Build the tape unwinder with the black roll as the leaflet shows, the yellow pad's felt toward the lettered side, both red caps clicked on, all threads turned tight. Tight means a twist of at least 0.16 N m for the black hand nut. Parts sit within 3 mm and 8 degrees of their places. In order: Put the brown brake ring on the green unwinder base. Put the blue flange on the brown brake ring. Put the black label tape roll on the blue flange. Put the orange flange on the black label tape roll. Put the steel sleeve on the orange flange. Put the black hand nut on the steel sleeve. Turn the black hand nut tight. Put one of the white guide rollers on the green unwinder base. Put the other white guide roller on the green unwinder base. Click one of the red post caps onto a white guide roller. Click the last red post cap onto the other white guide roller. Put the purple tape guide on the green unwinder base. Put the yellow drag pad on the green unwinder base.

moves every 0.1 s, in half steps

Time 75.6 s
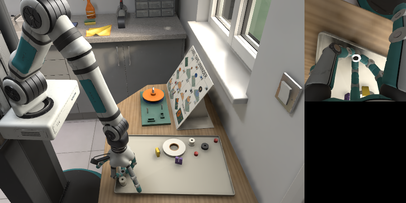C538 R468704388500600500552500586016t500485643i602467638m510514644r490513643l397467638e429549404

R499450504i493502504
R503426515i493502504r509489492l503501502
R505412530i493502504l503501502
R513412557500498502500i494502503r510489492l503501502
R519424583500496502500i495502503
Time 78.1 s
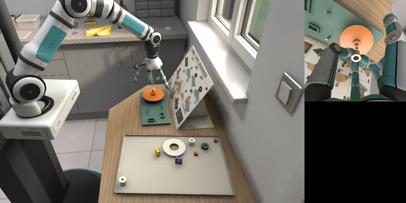C538 R498675514499600499534501594016t500485643i590471645m510514644r491513644l405469643e430557462

R501524506
hold
R499498498
hold
hold
hold
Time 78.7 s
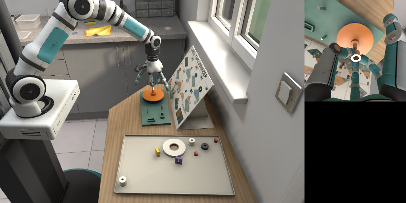C538 R498678515500600500533500594016t500485643i590471645m510514644r491513644l405469643e431559463

hold
R499496498
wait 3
R497498497
R497498495
R499500496
R499504496
R499508498
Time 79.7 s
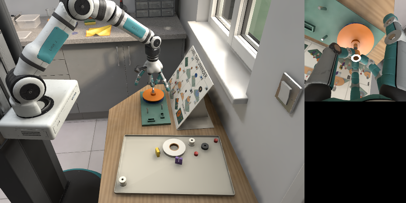C538 R498679515500600500533500594016t500485643i590471645m510514644r491513644l405469643e431559463

R499510498
R498510500
R497510497
R497508497
R499508498m488487489r511490492
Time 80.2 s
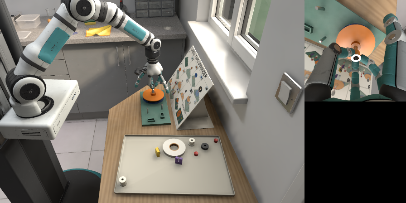C538 R498682515500600500533500594016t500485643i590471645m510514644r491513644l405469643e432560464

R498508500
R498510500
R498510500
R499508498
R499508498
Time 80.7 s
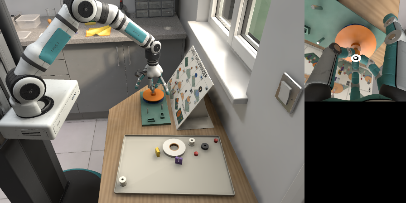C538 R498685515500600500533500594016t500485643i590471645m510514644r491513644l405469643e433561465

R499510498
R499510498
R499508498
R498508500
R498508500
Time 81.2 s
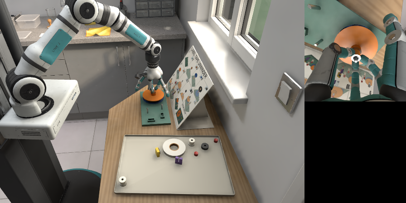C538 R498688515500600500533500594016t500485643i590471645m510514644r491513644l405469643e434563465

R496508499
R497504497
hold
hold
Rt501510494m492490493r508493494
Rt500503499m498497499r502498499
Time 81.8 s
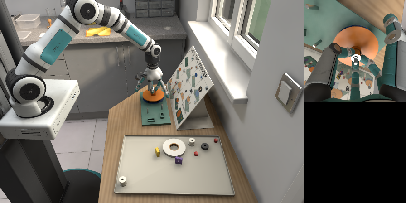C538 R498689515500600500533500594016t500485643i590471645m510514644r491513644l405469643e435563466

Rt500499500m500501500r500501500
Rm500501500r500501500
Rt500500499m500501499r500501499
Rt500499500r500501500
Rt500497500m502503500r498503500
Rt500490501i509497495m506507501r494508501l494498496
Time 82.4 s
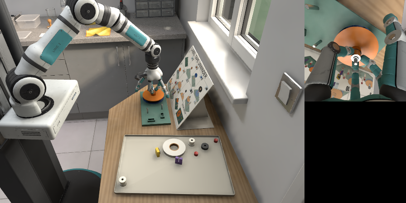C538 R498689515500600500533500594021t500482644i590471645m511516644r489515644l405469643e435563466

Rt500489502i513495492m506508502r493509502l490497493
Rt500491502i518494488l487496490
Ri514495490l488496491
Rt500498501i510497492m501502501l492497493
R498492500i506498495r499501501l495498495
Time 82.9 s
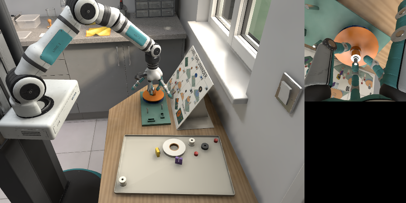C538 R498689515500600500533500594043t500470646i609465632m517524646r483524646l390464631e435563466

R498474500t500499501
R501450494i502499498
R508432477503498497500l499500499
R515428454506494491500i501500499
R527444424511490480500l499500500
